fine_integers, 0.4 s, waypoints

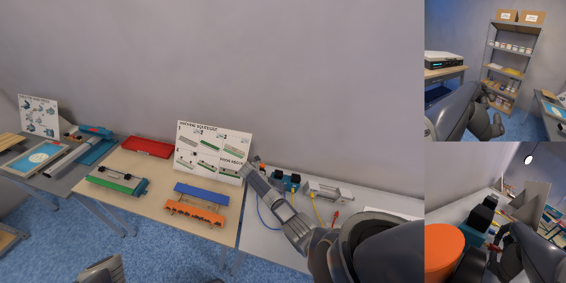R 434 -444 24, 0 -31 -95, -56 -79 26, 3, tips 20 33 107, 21 57 107, 7 46 62, -10 43 56, -22 42 50. L 237 604 341, 77 31 -56, 20 -95 -25, 15, tips 17 -26 106, 17 -68 107, 6 -44 74, -10 -40 66, -21 -39 59. Base. Camera 110 -17 752, 72 -19 -67, -25 -97 0
43368,-44419,2442,27149,-8296,1297,310,2014,3328,10652,2130,5709,10687,652,4567,6190,-1037,4296,5577,-2184,4163,5046,23711,60412,34123,-25287,-1016,-12589,1472,1688,-2600,10607,1732,-6772,10728,641,-4374,7401,-951,-4020,6579,-2099,-3911,5925,0,0,0

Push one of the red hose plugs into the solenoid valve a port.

43862,-44785,2439,27126,-8289,1364,0,2103,4435,10064,2102,4700,10073,655,4586,6097,-1010,4343,5535,-2165,4252,5026,23694,60471,34084,-25357,-1063,-12486,1474,1685,-2596,10607,1725,-6712,10679,640,-4388,7341,-954,-4023,6587,-2164,-3900,5925,14,-8,2
